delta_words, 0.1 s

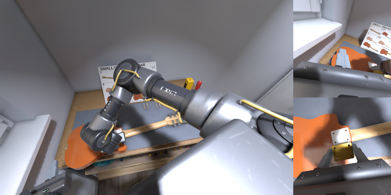R -171 648 262, -13 90 41, 95 0 30, 63. L -365 525 110, -45 26 85, 88 0 47, 0. Base. Camera 747, 0 75 66, 100 0 0

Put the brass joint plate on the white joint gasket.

R left 1 away 4 close 10 L right 0 B500500500
